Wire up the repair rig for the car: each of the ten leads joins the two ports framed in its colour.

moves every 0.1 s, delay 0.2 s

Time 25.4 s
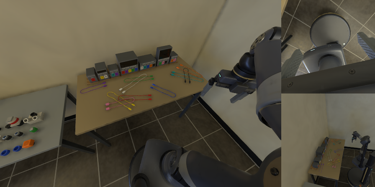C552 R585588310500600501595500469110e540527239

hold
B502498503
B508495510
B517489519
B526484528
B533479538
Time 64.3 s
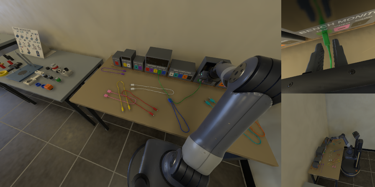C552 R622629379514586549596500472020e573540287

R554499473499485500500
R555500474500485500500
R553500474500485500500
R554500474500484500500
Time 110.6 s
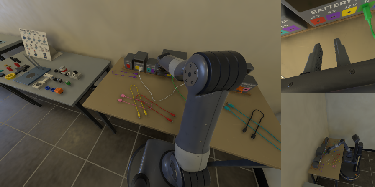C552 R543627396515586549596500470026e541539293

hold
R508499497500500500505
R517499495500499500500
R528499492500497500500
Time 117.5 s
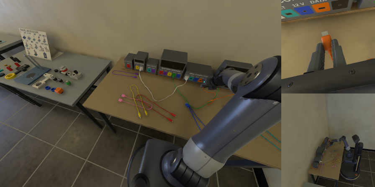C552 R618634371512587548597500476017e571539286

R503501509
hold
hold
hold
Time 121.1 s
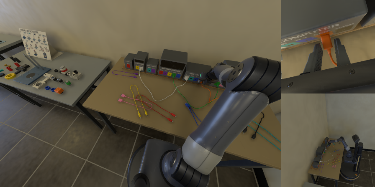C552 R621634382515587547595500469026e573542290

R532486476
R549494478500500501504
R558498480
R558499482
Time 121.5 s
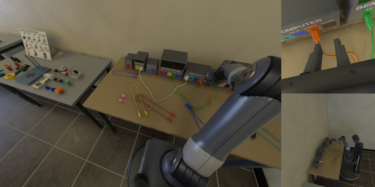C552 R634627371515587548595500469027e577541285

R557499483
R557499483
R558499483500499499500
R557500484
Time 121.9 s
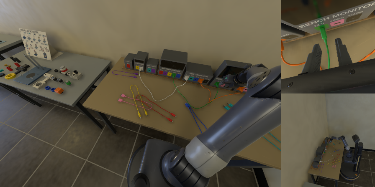C552 R660627364514587548595501470030e590548285

R553501487
R546502491
R533505497
R520506503
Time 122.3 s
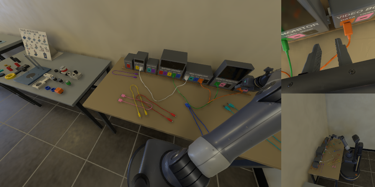C552 R680627359514587548596500471030e605560285

R509503504
hold
hold
hold
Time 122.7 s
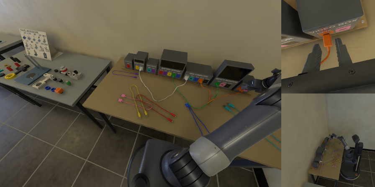C552 R688629359515587548596500471030e609566287

hold
hold
R498499500
hold
hold
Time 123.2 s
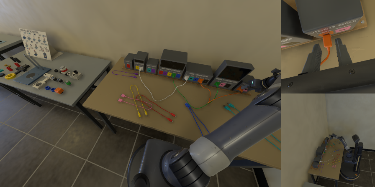C552 R688629359515587548596500470030e609566287

hold
R501504503
R502510506
R501513506
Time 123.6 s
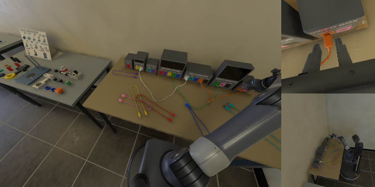C552 R688630360515587548596500470030e609567288

R501511503
R500508501501500500500
R500504500
hold
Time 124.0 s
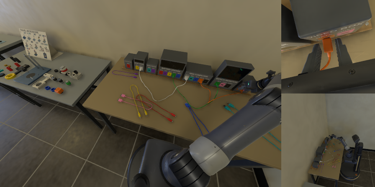C552 R689635362515586548596500470030e610570289

R499499499
R499499499500500500470
hold
hold
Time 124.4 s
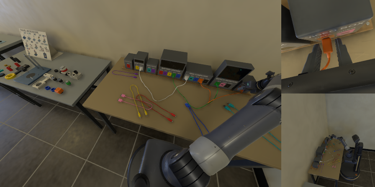C552 R689635362515586548596500471020e610570289

hold
hold
R500498502
R500499504
R501499506
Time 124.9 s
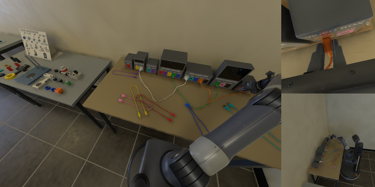C552 R689635362515586548596500470017e611570289

R502499507
R502499507
hold
R501499504
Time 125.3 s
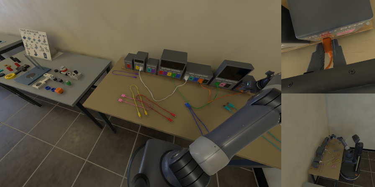C552 R689635363514587547596501471017e611572290

R500499502
R499499500
R499499499
hold
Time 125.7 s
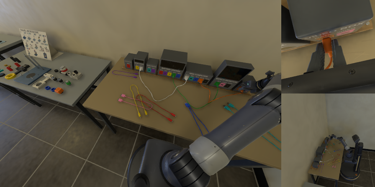C552 R689635362514587548596500470017e610570289

hold
R499499500500500500510
R499499499500500500509
R499499499
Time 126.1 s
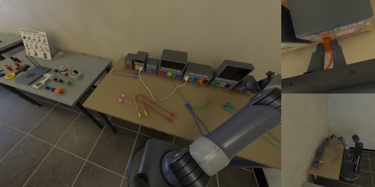C552 R689635362515587548595500470025e610570289

hold
R499495498
R498488494
R492482487
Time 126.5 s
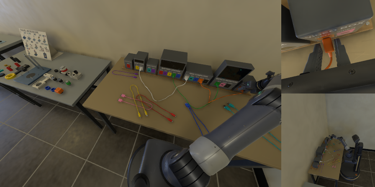C552 R689634361515587548596500470026e610570289

R483481480500499500500
R470483478500496500500
R455490480500493500500
R444495482500491500500
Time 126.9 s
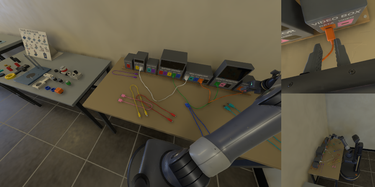C552 R682628355514586548596500473026e604558283

R440498484500490500500
R441499485500490501500
R441499484499490501500
R440499484499489501500
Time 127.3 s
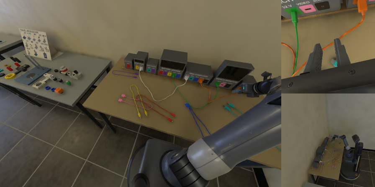C552 R657627348507586550599500486026e589543276

R441499486500489500500
R442499485500489500500
R441499485500489501500
R441500485500489501500
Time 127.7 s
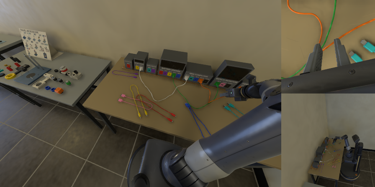C552 R632627341500586551600499502026e574534268

R441500485500490501500
R441500485499490501500
R441502487499489501500
R446508490500490500500
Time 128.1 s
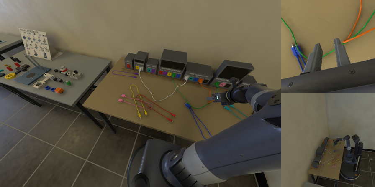C552 R606627335491586550599500517026e560528260

R453515494500493500500
R468518499500496501500
R482518503500498501500
R493514503
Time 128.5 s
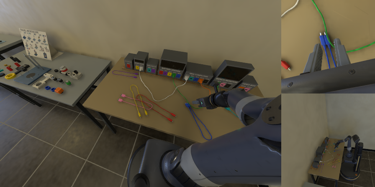C552 R586632333486586549596500528026e553527256

hold
R501501500
R501500500
hold
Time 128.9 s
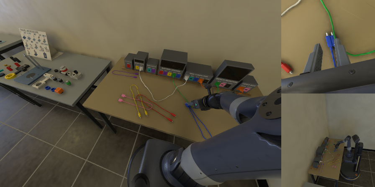C552 R584636333486586548596500528026e554527258

hold
hold
R501500500
hold
R501500500
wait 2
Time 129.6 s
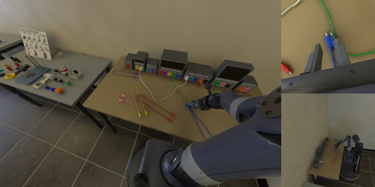C552 R585636334486586548596500528026e555527259

R493501509500500500493
R486502518
R483503522
R484504521
R489508515500500500500
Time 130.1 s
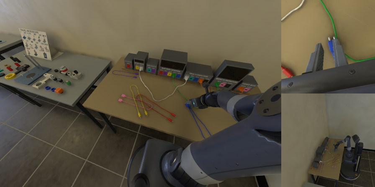C552 R581637339486586548596500528019e555528262

R496511508
R499513503
R500513500500500500500
R502511499
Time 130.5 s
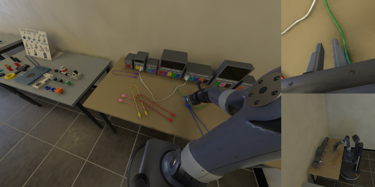C552 R577641345486587548596500528019e557529267

R504508500
R505506501
R507504501
R506502501
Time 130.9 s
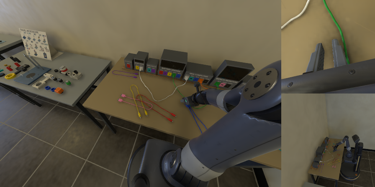C552 R578646345486587548596500528019e559530271

R505501501
R503500498
R503500494
R503499489
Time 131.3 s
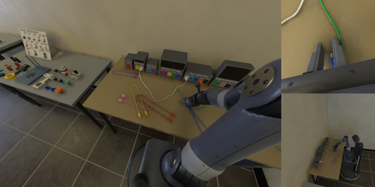C552 R580647345486587548596500528019e561531272

R504499487
R503500486
R503500487
R503500488
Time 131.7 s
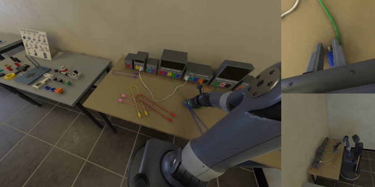C552 R582647340486587548596500528019e560530269

R503500490
R503500493
R502500495
hold
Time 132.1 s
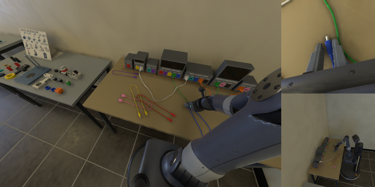C552 R583647336486586548596500528019e560530267

hold
R500500500500500500481
hold
hold
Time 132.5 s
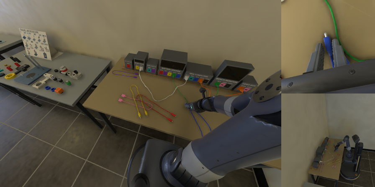C552 R583647335486587548596500528014e560530266

hold
R500499500
R500494500
R500487499
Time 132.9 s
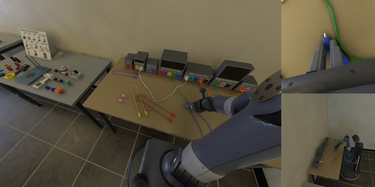C552 R583647335486587548596500528011e560529266

R500480499
R501477500
R501484500
hold
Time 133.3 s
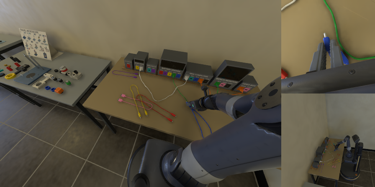C552 R583639335486587548596500528011e556528261

R500500500
hold
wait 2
R494497504
R487493509
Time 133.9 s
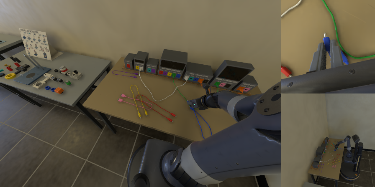C552 R583638335486587548596500528011e555528260

R479489517
R472486523500501500500
R465486531500506500500
R462487537500511500500
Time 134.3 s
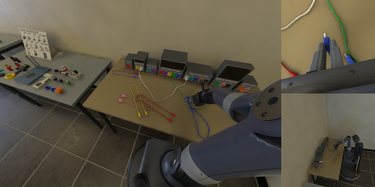C552 R574634342486587548596500527011e552527259

R463489542501514500500
R468493545501517500500
R485497548501518501500
R504501551501520501500
